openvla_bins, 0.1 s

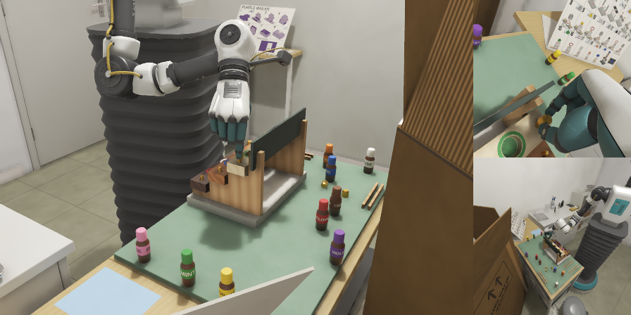R 4 -16 816, 0 90 43, -7 43 -90, 4, tips 16 33 124, 16 59 126, 7 45 63, -10 43 56, -22 42 51. Base. Camera 513, 0 -90 -43

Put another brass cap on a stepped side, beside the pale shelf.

127 130 129 128 128 128 0 128 128 128 128 128 128 128 128 128 128 128 128 128 128 128 128 128 128
